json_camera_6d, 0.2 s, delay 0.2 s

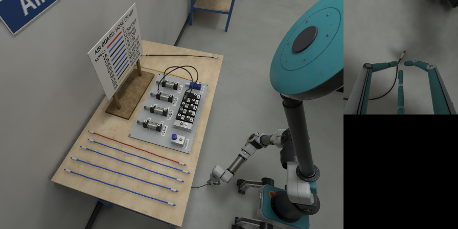R 353 591 1710, 1 56 83, -9 83 -56, 23, tips 0 -17 199, 16 9 199, -15 9 200. Base. Camera 1841, -1 -56 -83
{"arm": {"position": [0.353, 0.591, 1.710], "rotation": [0.996, 0.066, -0.061, -0.089, 0.825, -0.558], "gripper": 0.023, "thumb": [0.000, -0.017, 0.199], "index": [0.016, 0.009, 0.199], "middle": [-0.015, 0.009, 0.200]}, "base": [0.000, 0.000, 0.000]}

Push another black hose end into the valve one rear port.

{"arm": {"position": [0.342, 0.628, 1.764], "rotation": [0.998, 0.054, -0.042, -0.068, 0.826, -0.559], "gripper": 0.023, "thumb": [0.000, -0.017, 0.199], "index": [0.015, 0.009, 0.199], "middle": [-0.015, 0.008, 0.199]}, "base": [0.000, 0.000, 0.000]}
